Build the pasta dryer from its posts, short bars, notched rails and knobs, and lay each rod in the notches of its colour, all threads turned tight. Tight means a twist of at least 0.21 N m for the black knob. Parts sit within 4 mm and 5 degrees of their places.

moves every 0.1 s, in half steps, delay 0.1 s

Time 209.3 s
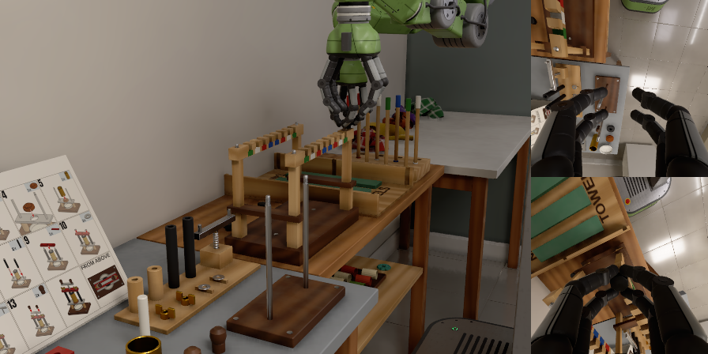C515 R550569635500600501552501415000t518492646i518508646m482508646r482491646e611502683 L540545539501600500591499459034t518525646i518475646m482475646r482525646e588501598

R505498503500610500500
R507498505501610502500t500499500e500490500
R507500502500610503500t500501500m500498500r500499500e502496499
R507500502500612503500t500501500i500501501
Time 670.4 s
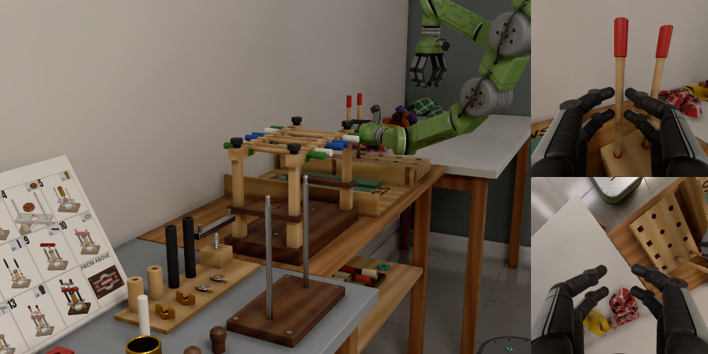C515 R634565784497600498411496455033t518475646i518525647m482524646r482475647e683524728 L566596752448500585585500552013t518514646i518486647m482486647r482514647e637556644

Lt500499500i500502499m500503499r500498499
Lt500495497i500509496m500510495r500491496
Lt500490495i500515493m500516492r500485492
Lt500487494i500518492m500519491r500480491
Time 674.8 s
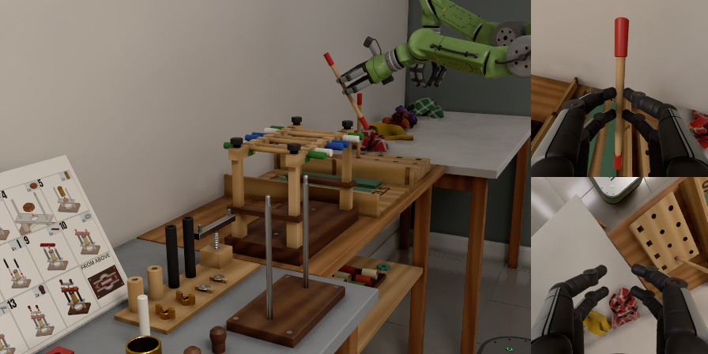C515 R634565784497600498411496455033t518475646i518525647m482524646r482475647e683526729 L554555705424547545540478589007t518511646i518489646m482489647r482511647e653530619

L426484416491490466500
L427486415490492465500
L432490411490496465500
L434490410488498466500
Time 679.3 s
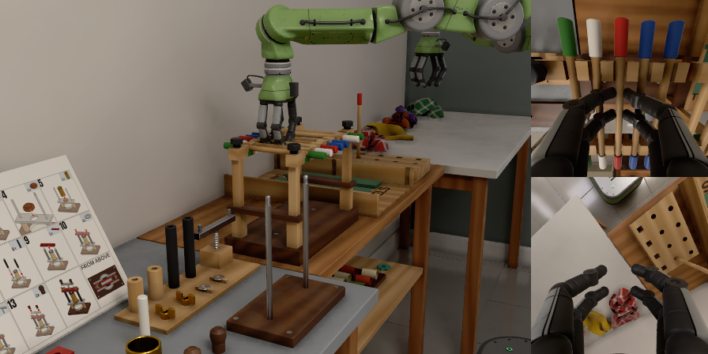C515 R634565783497600498411497455033t518475646i518525647m482524646r482475647e683525728 L506574605499600501549500587007t518511646i518489646m482489647r482511647e584502608

L506498501e501522502
Le498520501
L503498500
hold
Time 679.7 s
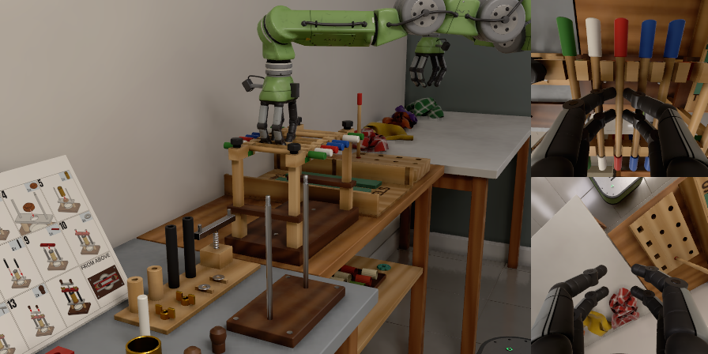C515 R634565783497600498411497455033t518475646i518525647m482524646r482475647e683525728 L506574605498600501549500587007t518511646i518489646m482489647r482511646e585505609

L503498500500500500500t500491496i500513495m500514494r500486494
Lt500497498i500504498m500505498r500495498
Lt500501500i500499500m500499500r500501500
Lt500501500i500499500m500499500r500501500
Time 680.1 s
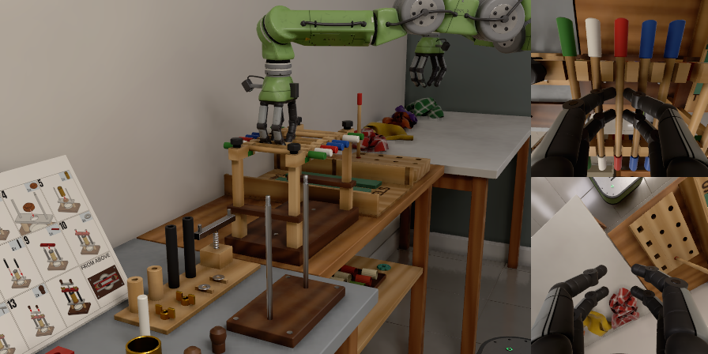C515 R634565783497600498411497455033t518475646i518525647m482524646r482475647e683525728 L506575605499600501549500587008t518512646i518488647m482488647r482512647e584504609

Lt500502500i500499500m500498500r500502500
Lt500502500i500498500m500498500r500502500
Lm500498500
Lm500498500r500503500
Lt500501500i500497500m500496500r500505500
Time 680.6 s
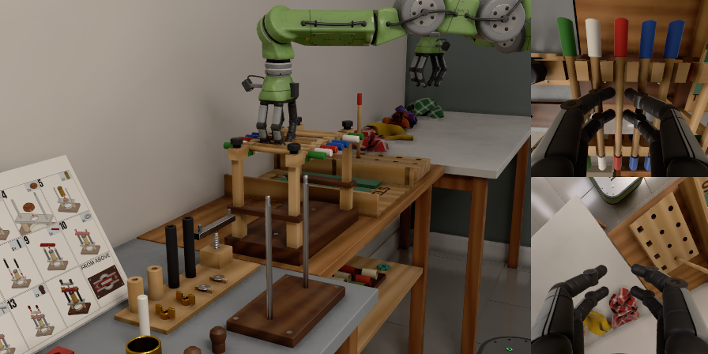C515 R634565783497600498411497455033t518475646i518525647m482524646r482475647e683525728 L506574605498600501549500587013t518514646i518486647m482487647r482513646e584504609

L503496500t500503500i500495499m500493500r500508500
L503494500t500503500i500494500m500492500r500509501
L504494499t500503500m500492500r500509501
L504494499i500498501m500494501r500507502
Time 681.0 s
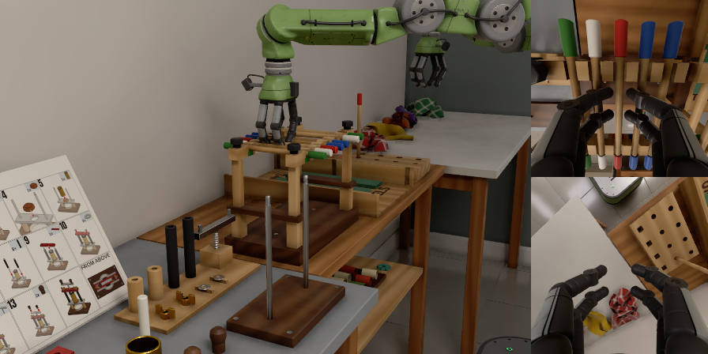C515 R634565784497600498411497455033t518475646i518525647m482524646r482475647e683525728 L506574605498600501549500587017t518516646i518483646m482484646r482515645e584504609

Lr500506502
Lm500496502
hold
Li500501500
L503496500
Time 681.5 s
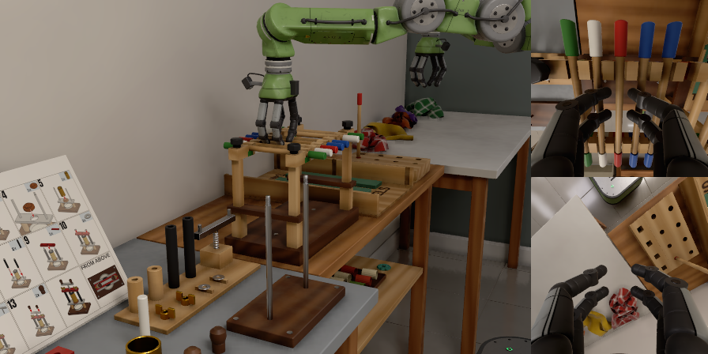C515 R634565783497600498411497455033t518475646i518525647m482524646r482475647e683525728 L506573605498600501549500587022t518519646i518481647m482481646r482519646e584504608

L503482500e498498501
L504466505m500497501e501502502
L505466516502496506500m500501500r500499500
L509474534503492510500m500503499r500496499
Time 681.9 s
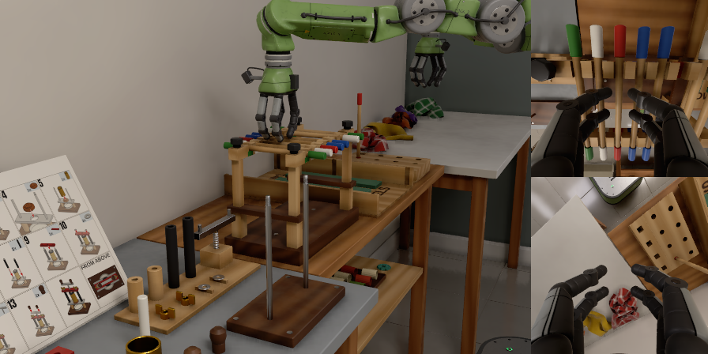C515 R634565783497600498411497455033t518475646i518525647m482524646r482475647e683525728 L506569605498600501549500587021t518519646i518482647m482478647r482523647e585504609

L515478557504488518500
L520476576504486525500
L525476593505484529500m500501500
L528474603508484532500
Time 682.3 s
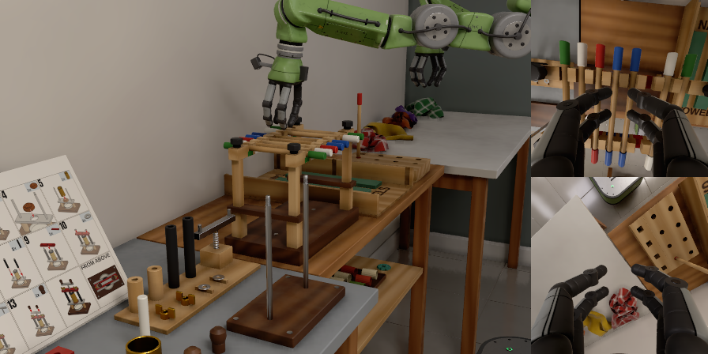C515 R634565783497600498411497455033t518475647i518525647m482524646r482475647e683525728 L508564618483598503540504591021t518519646i518482647m482480646r482519647e594512613

L533478606507486535500
L538482605507488538500
L541490603507492538500
L545496602507494538500
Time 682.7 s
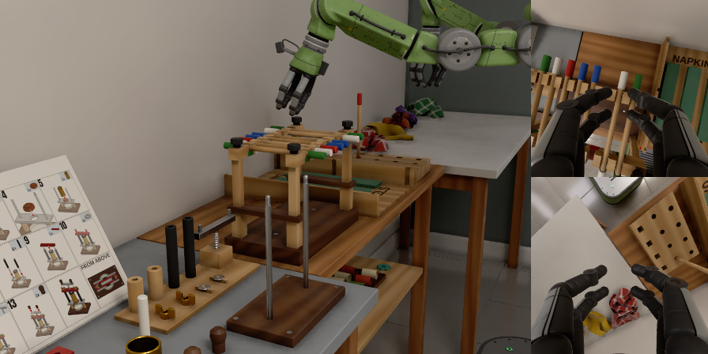C515 R634565784497600498411497455033t518475646i518525647m482524646r482475647e683525728 L515560641457590505529509595021t518519646i518482647m482481647r482519646e611526622

L554506600506496536500
L560514595504500538500t500501500i500499500
L566522590505504539500
L573528585507508538500
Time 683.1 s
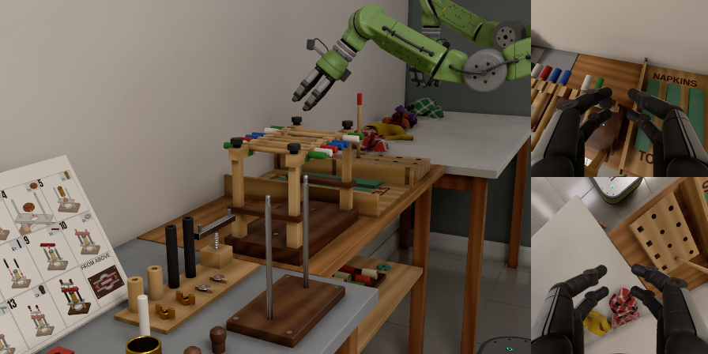C515 R634565784497600498411497455033t518475647i518525647m482524646r482475647e683525728 L525561662434575507525513596022t518519646i518481647m482481647r482519646e629539626

L575536578506510536500
L577542574506512536500
L579548570506516533500
L581550566508520532500
